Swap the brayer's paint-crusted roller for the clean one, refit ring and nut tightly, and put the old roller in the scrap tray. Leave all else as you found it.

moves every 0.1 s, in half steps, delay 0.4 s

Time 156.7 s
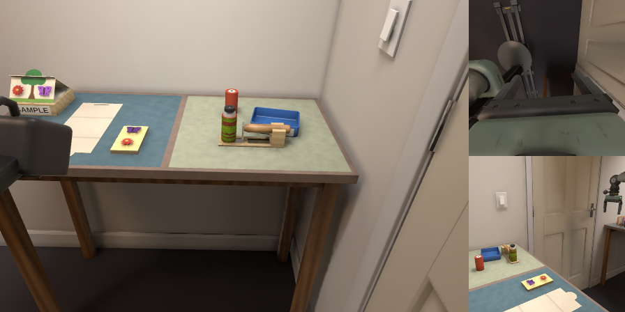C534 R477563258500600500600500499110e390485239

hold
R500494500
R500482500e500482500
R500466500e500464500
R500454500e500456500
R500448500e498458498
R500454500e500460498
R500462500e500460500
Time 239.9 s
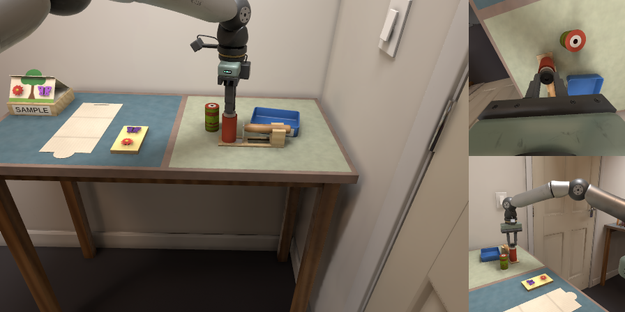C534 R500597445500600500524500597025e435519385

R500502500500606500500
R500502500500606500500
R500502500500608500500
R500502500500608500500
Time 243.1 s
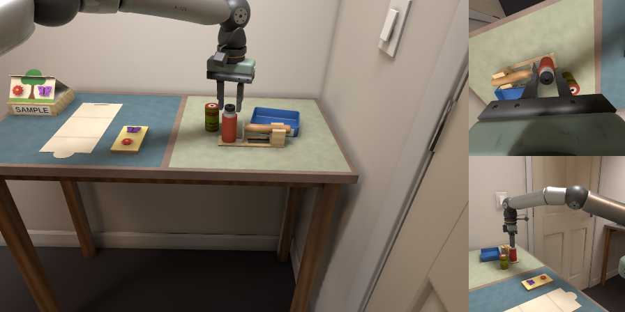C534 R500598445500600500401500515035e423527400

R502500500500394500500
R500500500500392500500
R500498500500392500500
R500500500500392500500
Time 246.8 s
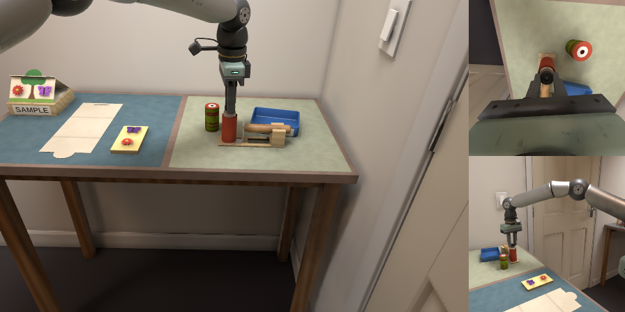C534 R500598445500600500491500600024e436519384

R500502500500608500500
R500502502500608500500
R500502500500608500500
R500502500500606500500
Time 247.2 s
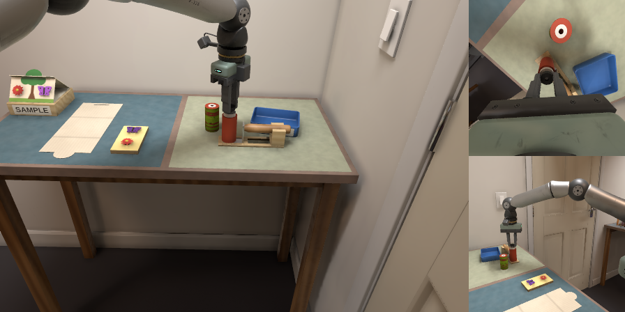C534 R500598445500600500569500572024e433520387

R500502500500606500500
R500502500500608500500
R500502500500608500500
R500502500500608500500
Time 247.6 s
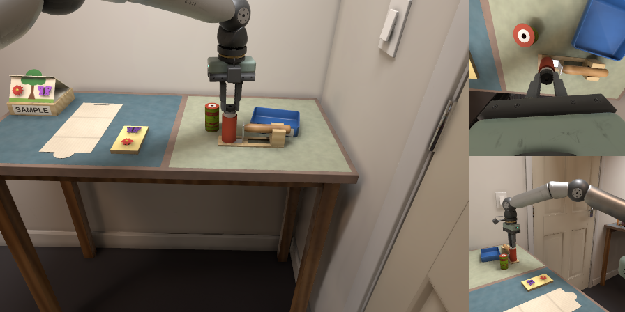C534 R500598445500600500600500508024e431520390

R500502500500608500500
R500502500500608500500
R500502500500608500500
R500502500500608500500
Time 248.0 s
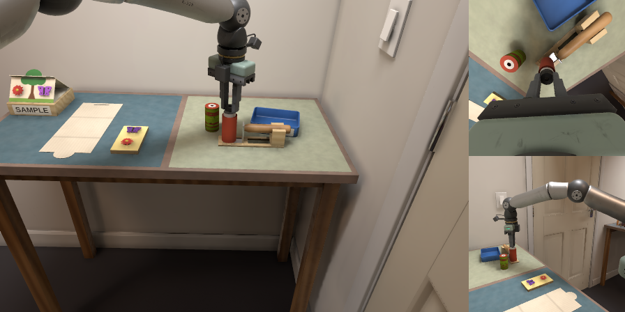C534 R500598445500600500566500425024e428521393

R500502500500608500500e487512517
R500502500500608500500
R500502500500608500500
R500502500500606500500
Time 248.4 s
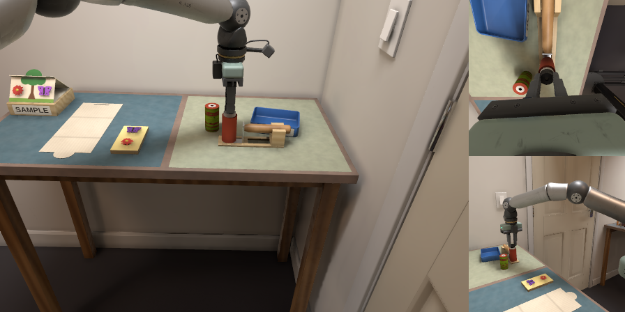C534 R500598445500600500499500400024e426522395

R500502500500606500500
R500502500500606500500
R500502500500598500500
R500502500500580500500
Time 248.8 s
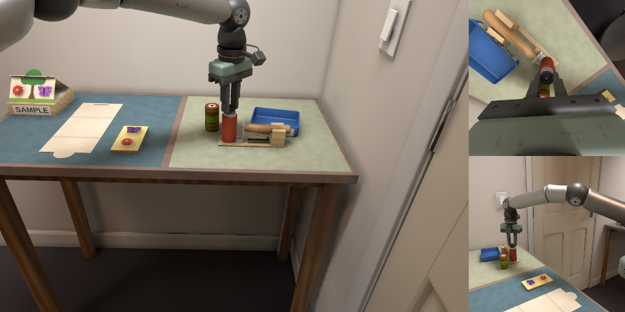C534 R500598445500600500419500441024e423525398

R500502500500546500500
R500502500500516500500
hold
hold
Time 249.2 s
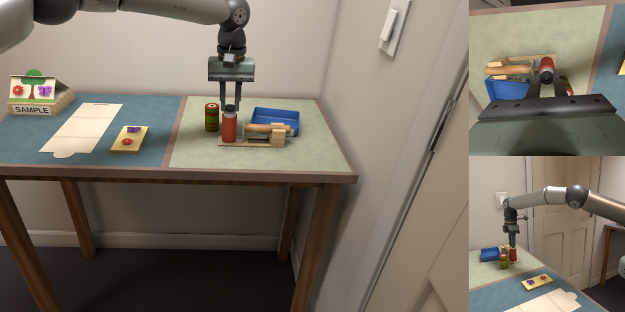C534 R500598445500600500400500505024e422526400

R500502500500500500511
hold
hold
hold
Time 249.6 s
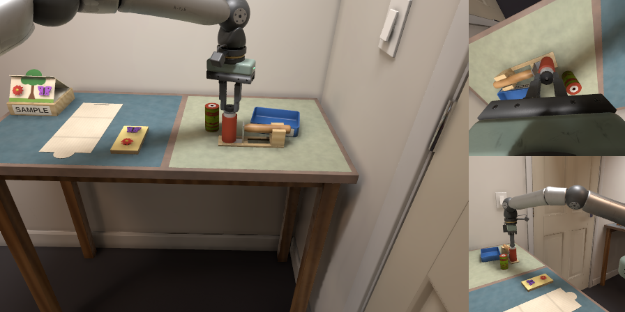C534 R500598445500600500404500526024e422527400

R500498500500494500500
R500498500500464500500
R500500500500432500500
R500500500500410500500e505494495
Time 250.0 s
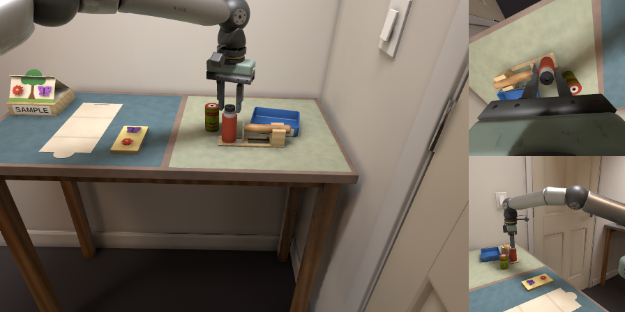C534 R500598445500600500404500526035e422527400

R500498500500398500500
R500498500500394500500
R500500500500392500500
R500502500500392500500
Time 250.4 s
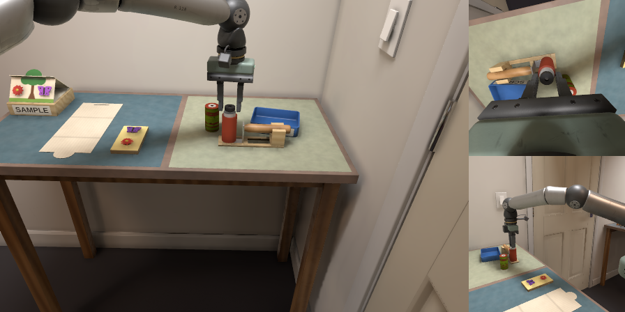C534 R500598445500600500400500499035e423526399

R500500500500392500500
R502498500500394500500
R500500500500392500500e507496493
R500500500500392500500
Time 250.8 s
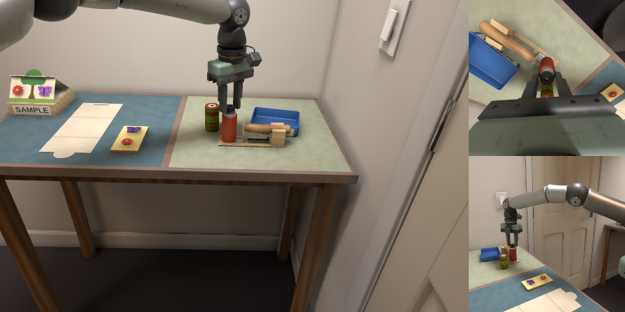C534 R500598445500600500431500428035e424524397

R500500500500392500500
R500500500500392500500
R498500500500392500500
R500500500500394500500
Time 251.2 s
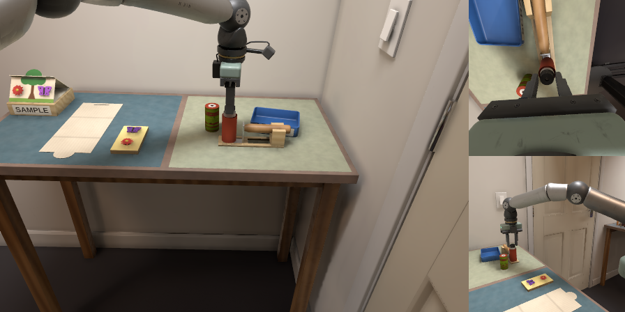C534 R500598446500600500507500400035e426522395

R502500500500392500500
R500500500500392500500
R500500500500392500500
R500500500500392498500
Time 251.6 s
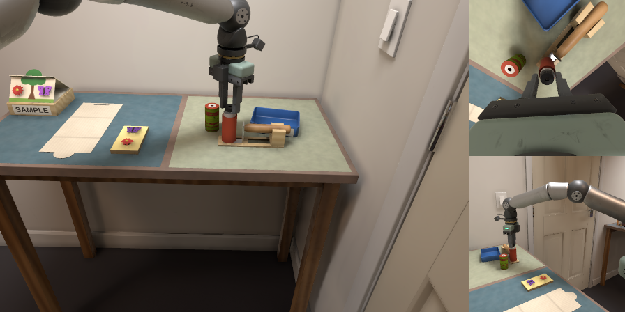C534 R499598446500600500578500438035e429521392

R500500500502392500500
R500500500500392500500
R500500500500392500500
R498500500500394500500e507498493
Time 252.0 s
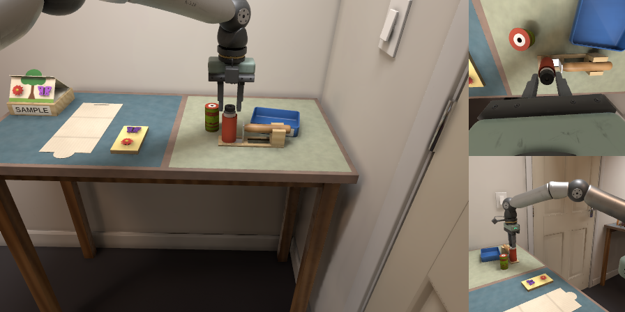C534 R500598445500600500599500515035e432520389

R500500500500394500500
R500500500500404500500
R502500500500420500500
R500500500500454500500
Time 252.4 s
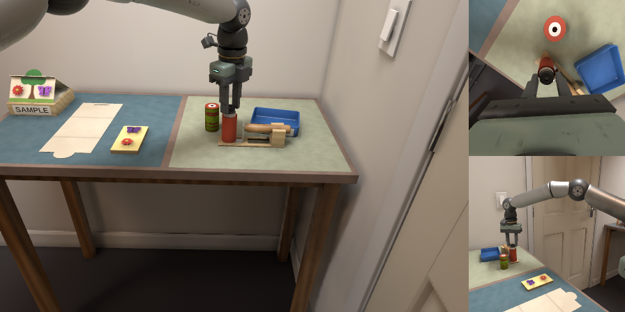C534 R500598446500600500555500583035e434520386

R500500500500484500500
hold
hold
R500500500500502500465
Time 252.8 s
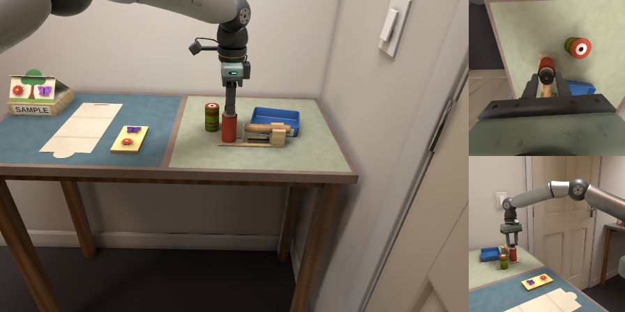C534 R500598446500600500486500599035e436520384

hold
hold
hold
R500500500500506500500
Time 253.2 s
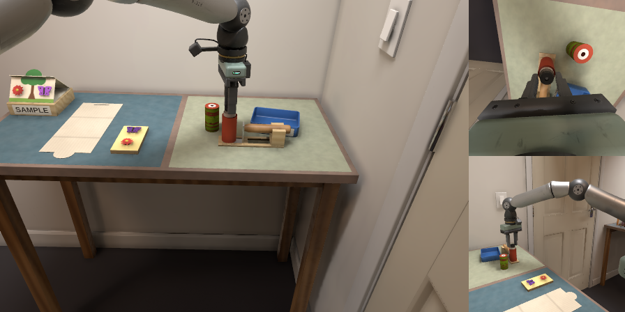C534 R500598445500600500479500598035e436520384

R498500500500534500500
R498502500500568500500
R500502500500590500500
R500502500500602500500
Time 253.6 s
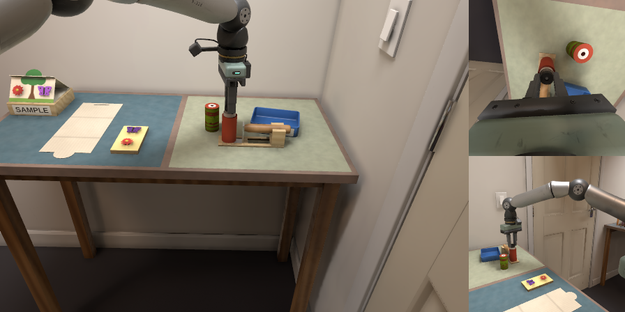C534 R500598445500600500480500598025e436520384

R500502500500606500500
R500502500500606500500
R500502500500608500500
R500502502500608500500
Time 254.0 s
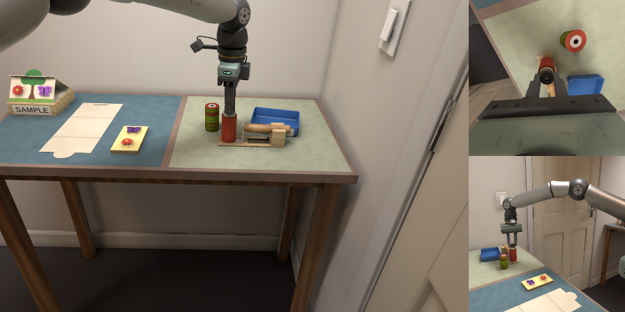C534 R500598445500600500534500594025e434519386

R500502502500608500500
R500502500500608500500
R500502500500608500500
R500502500500608500500e485508517
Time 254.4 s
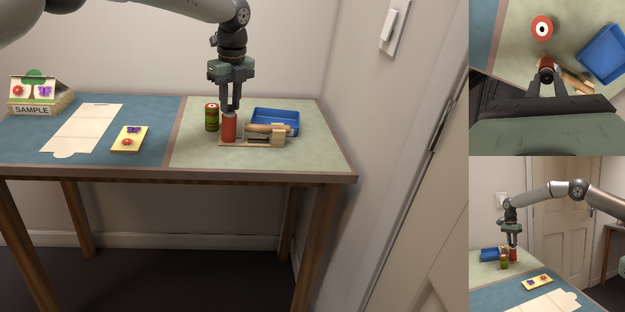C534 R499598445500600500592500539025e432520389

R500502502500608500500
R500502502500608500500
R500502500500606500500
R502502500500608500500
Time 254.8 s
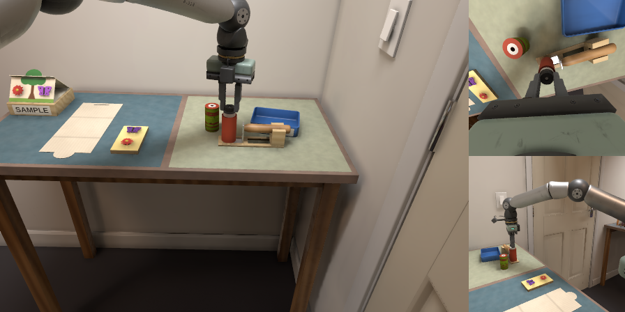C534 R499598445500600500595500467025e430520391

R502502500500608500500
R500502500500606500500
R500502500500608500500
R500502500500608500500
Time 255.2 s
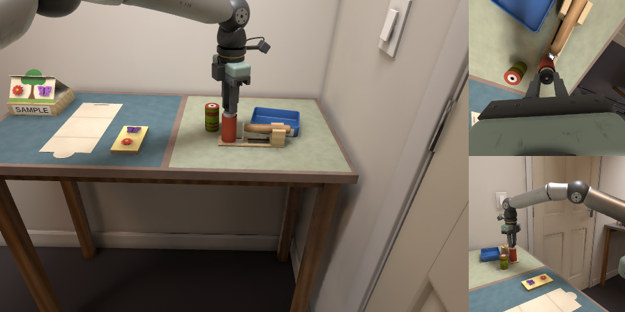C534 R499598445500600500540500408025e427522394

R500502500500608500500
R500502500500608500500
R500502500500608500500e488514514
R500502500500606500500
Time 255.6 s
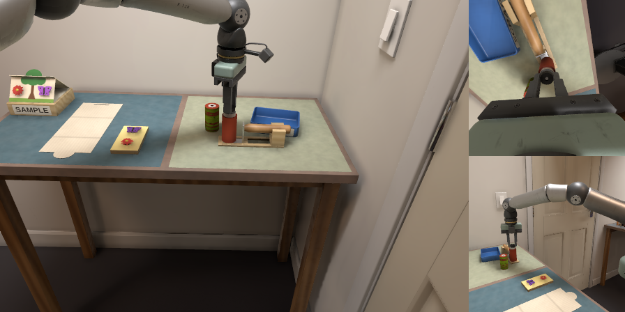C534 R499598446500600500450500413025e425524397

R500502500500596500500
R500502500500580500500
R500502500500548500500
hold
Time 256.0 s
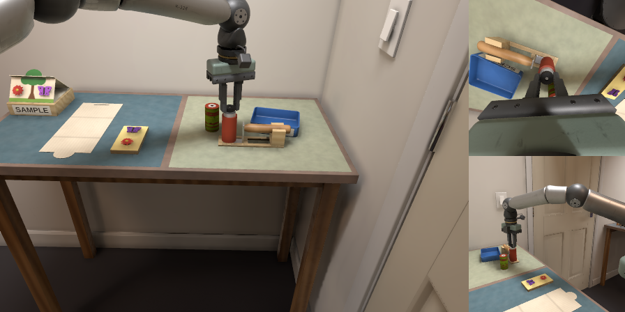C534 R499598446500600500405500468025e423526399

hold
hold
R500502500500500500510
hold
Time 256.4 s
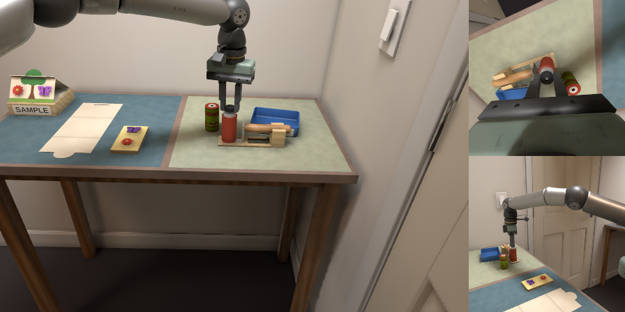C534 R500598446500600500403500525025e422528400

hold
hold
R500498500500480500500
R500498500500448500500
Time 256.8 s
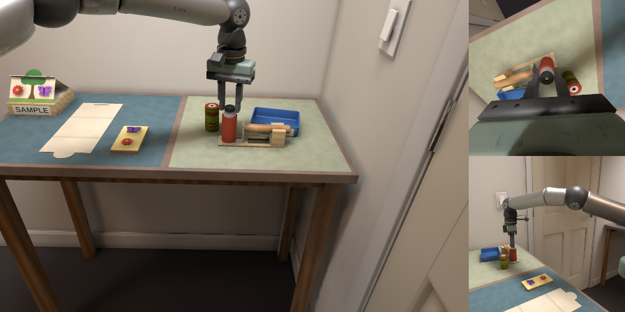C534 R500598446500600500404500526035e422528400

R500498500500420500500
R500500500500404500500
R500500500500396500500
R500500500500392500500
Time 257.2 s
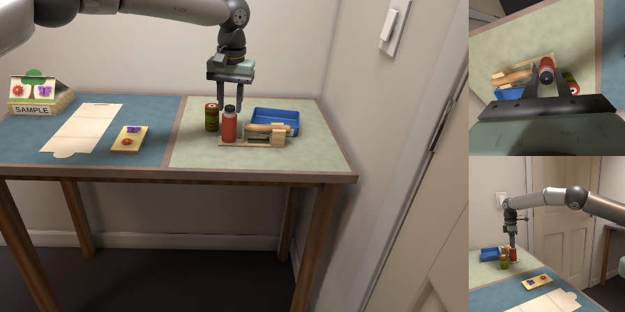C534 R499598446500600500401500515035e422527400

R500500500500392500500e507494495
R500500500500392500500
R500500500500392500500
R502500498500394500500
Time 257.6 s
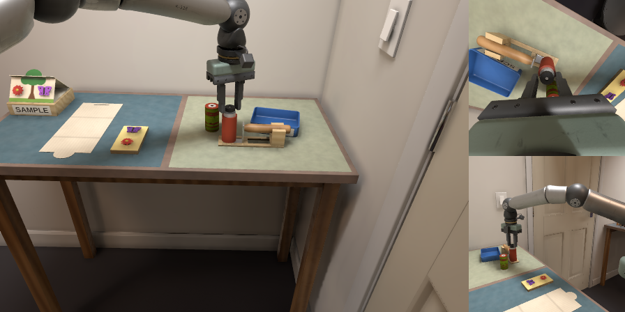C534 R499598446500600500417500444035e424525398

R500500500500394500500
R498500500500392500500
R500500500500392500500
R500500500500392500500
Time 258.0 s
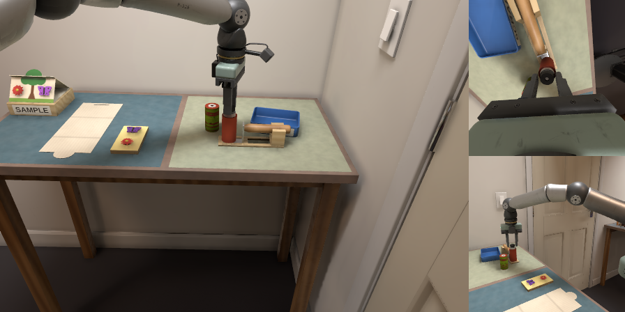C534 R500598445500600500486500401035e425523396

R500500500500392500500
R500500500500392500500
R500500500500394500500e507498493
R500500500500394500500
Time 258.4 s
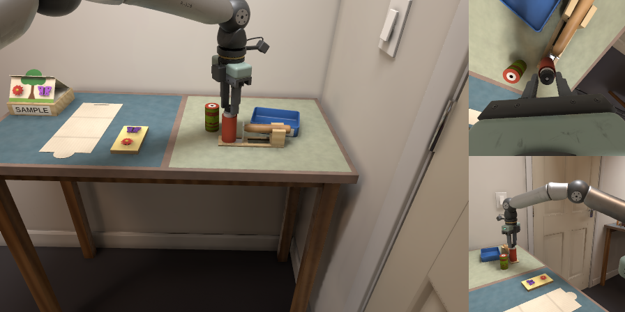C534 R499598446500600500563500423035e428522393

R500500500500392500500
R502500500500392500500
R500498500500392500500
R500498500502394500500
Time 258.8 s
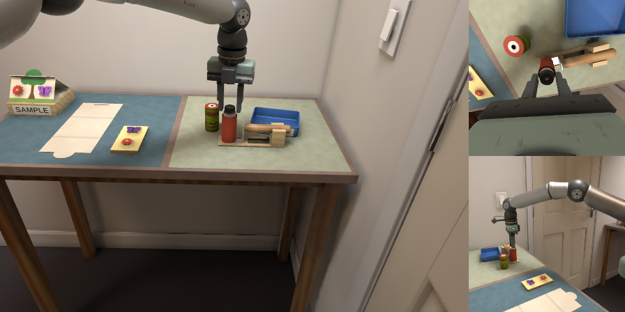C534 R499598446500600500600500494035e430521391

R500500500502392500500
R500500500500392498500
R500500500500398498500
R500500500500410500500
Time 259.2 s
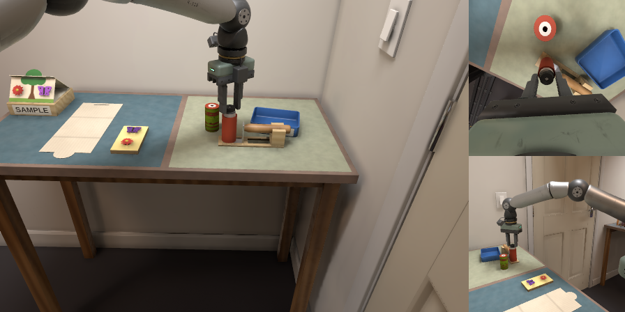C534 R500598446500600500571500570035e433520388

R500502500500436500500
R500502500500472500500
hold
R500500500500500500500
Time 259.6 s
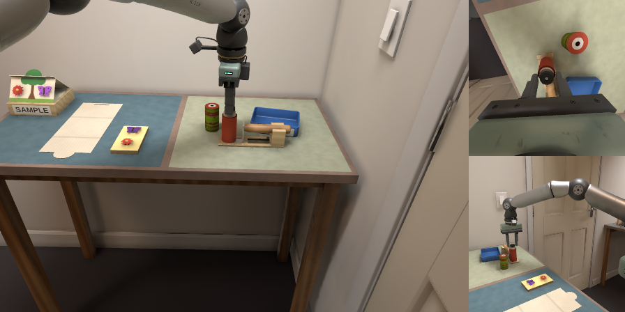C534 R500598445500600500500500600035e435519385

hold
R500500500500500500464
hold
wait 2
R500500500500520500500
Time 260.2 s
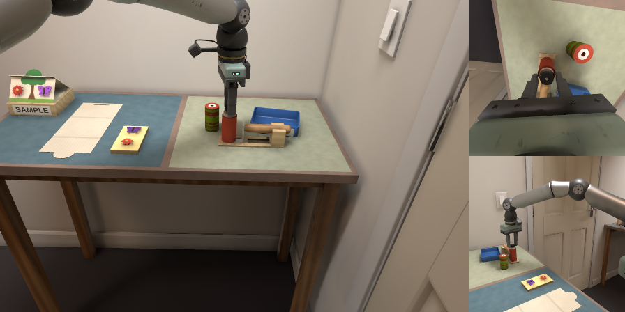C534 R500598445500600500480500598035e437519384

R500500500500556500500
R500500500500586500500
R500500500500602500500
R500500500500610500500
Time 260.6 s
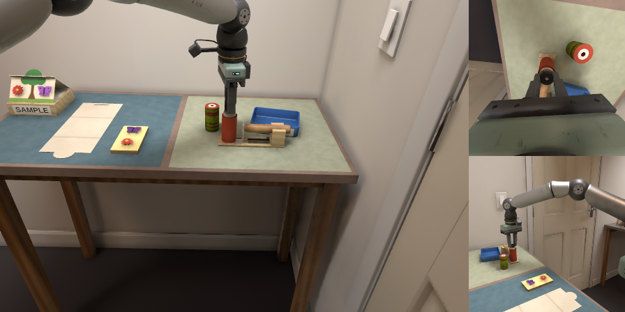C534 R500598445500600500480500598025e437519384

R500500500500614500500
R500500500500616502500e483506519
R500500500500616502500
R500500500500614500500
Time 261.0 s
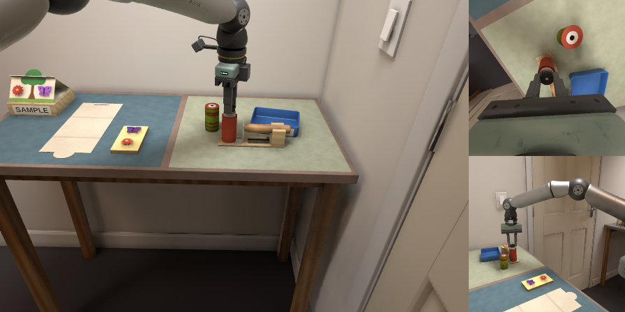C534 R500598445500600500547500588025e434519386

R500500500500614500500
R500500500498616500500
R500500500498616500500
R500500500500614500500
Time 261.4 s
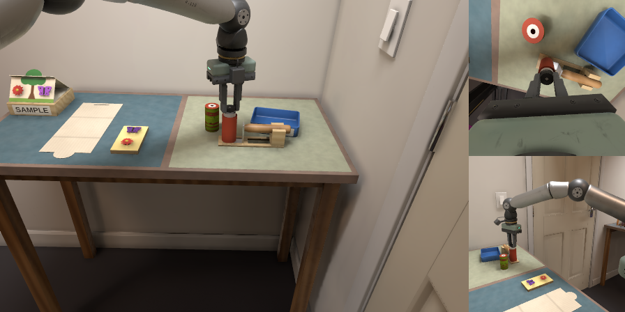C534 R500598445500600500595500530025e431520389

R500500500502614502500
R500500500500614502500
R500500500500614500500
R500500500500608500500
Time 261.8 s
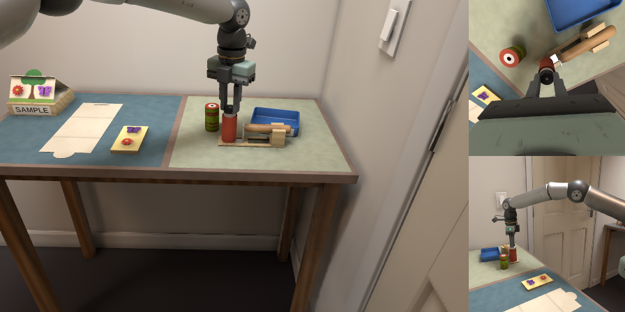C534 R500598446500600500584500445025e429521392

R500500500500598500500
R500500500500570500500
R500500500500532500500
hold
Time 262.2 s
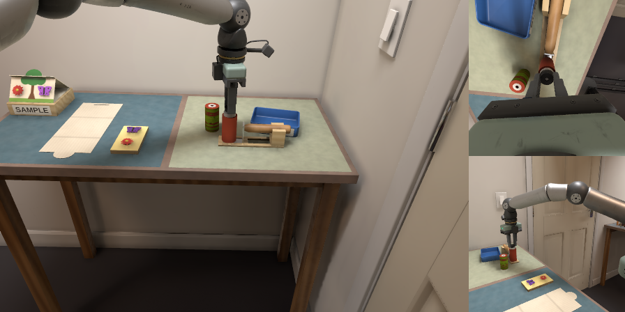C534 R500598445500600500512500401025e426523395

hold
R500500500500524500500
R500500500500550500500
R500500500500558500500
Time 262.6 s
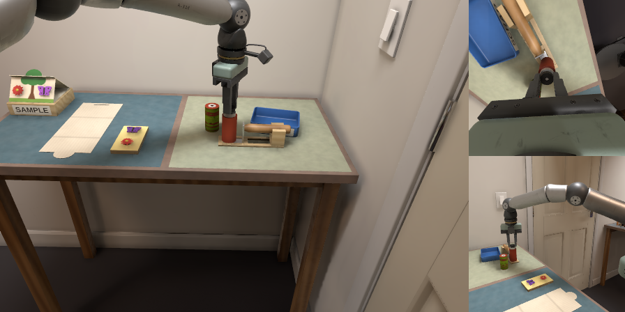C534 R500598445500600500460500408025e425524396

R500500500500558500500e490508510
R500500500500558500500
R498500500500558500500
R500500500500560500500
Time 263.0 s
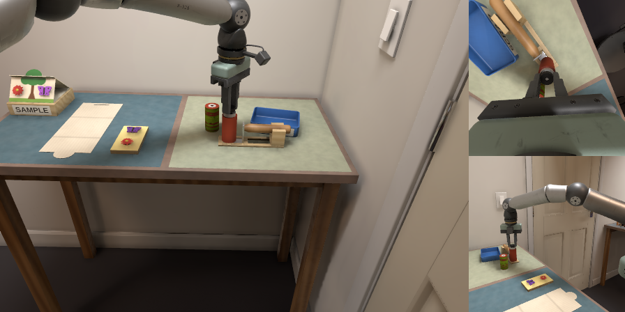C534 R500599445500600500444500417025e425524397

R500500500500556500500
R500500500500534500500
R500500500500514500500
hold
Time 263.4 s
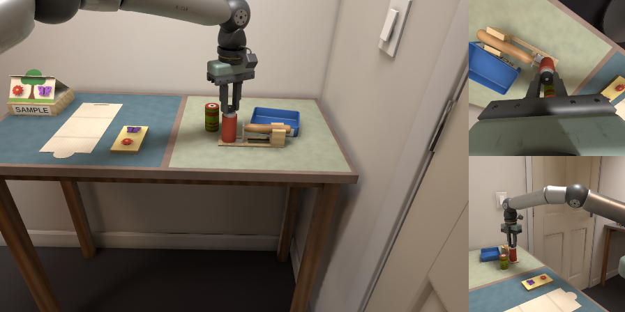C534 R500598445500600500414500450024e423526399

hold
hold
hold
R500500498
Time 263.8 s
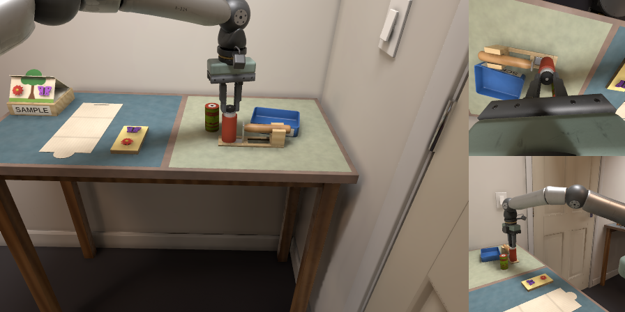C534 R500598446500600500404500473024e423526399

R499500496
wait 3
R500500498500524500500
R500500498500544500500
R500500498500550500500
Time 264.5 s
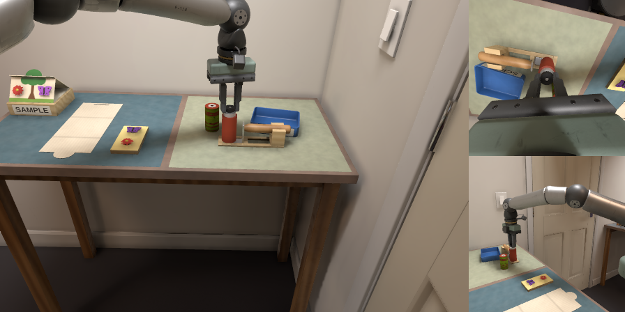C534 R500599445500600500404500473024e423526399

R500500500500548500500
R500502500500548500500
R500502500500544500500
R500502500500528500500
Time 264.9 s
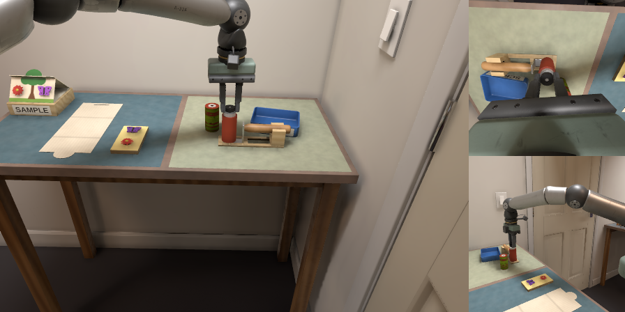C534 R500598445500600500400500496026e422526400

hold
hold
R502502500500502500533
hold
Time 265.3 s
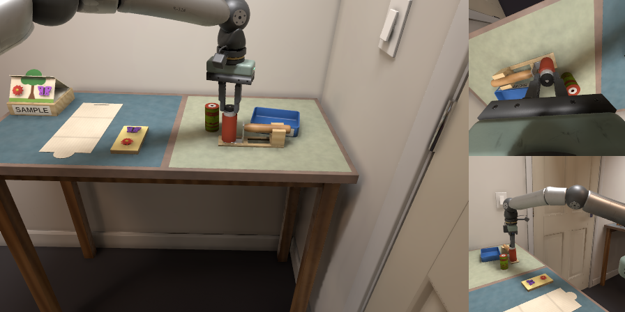C534 R499598445500600501403500524025e422527400

hold
hold
hold
hold
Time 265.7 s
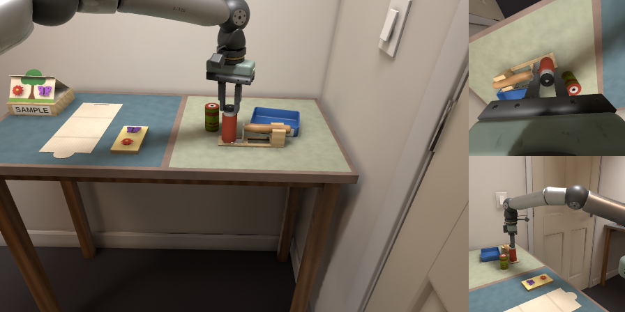C534 R500599445500600501403500526057e422527400

hold
R500492500
R500482500
R500472500
R500470500498494500500
R497474505494468501500
